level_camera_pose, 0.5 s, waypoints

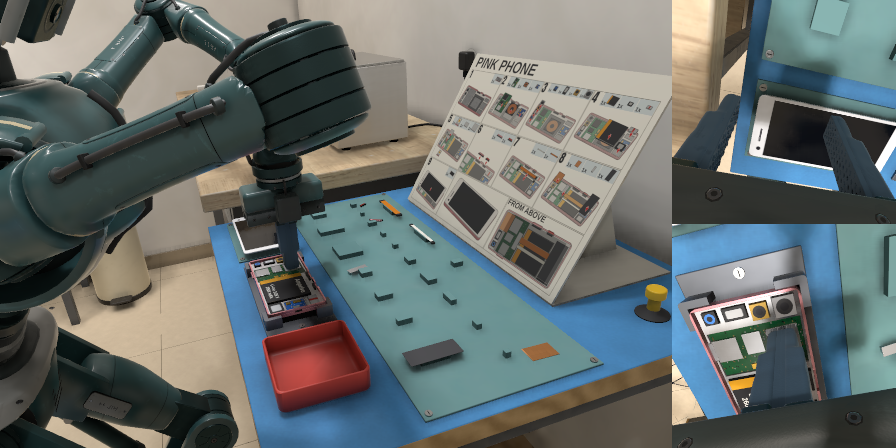R -98 348 676, 1 100 -1, 95 -1 32, 0. L -142 303 899, 0 100 1, 31 1 -95, 66. Base. Camera 376, -3 40 92, 100 9 0
R476587419501600499595499532000 L464576475500600501531501405066 B500500500

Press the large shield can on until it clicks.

R476586419501600499595500532000 L467576474500600501527500404026
